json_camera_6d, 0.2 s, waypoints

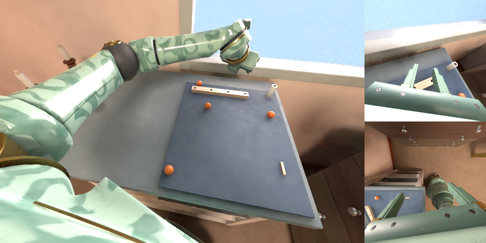R 455 117 131, 0 62 79, 5 79 -61, 110. L 233 -206 550, 50 1 86, 74 52 -44, 36. Base. Head 30 52. Camera 433, 0 -62 -79
{"right": {"position": [0.455, 0.117, 0.131], "rotation": [0.999, -0.036, 0.032, 0.048, 0.787, -0.615], "gripper": 0.110}, "left": {"position": [0.233, -0.206, 0.550], "rotation": [0.451, -0.856, -0.252, 0.737, 0.516, -0.436], "gripper": 0.036}, "base": [0.000, 0.000, 0.000], "head": [0.524, 0.906]}

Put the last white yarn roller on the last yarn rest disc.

{"right": {"position": [0.455, 0.117, 0.131], "rotation": [0.999, -0.035, 0.032, 0.048, 0.788, -0.614], "gripper": 0.110}, "left": {"position": [0.290, -0.194, 0.552], "rotation": [0.472, -0.829, -0.300, 0.688, 0.559, -0.463], "gripper": 0.036}, "base": [0.000, 0.000, 0.000], "head": [0.524, 0.907]}
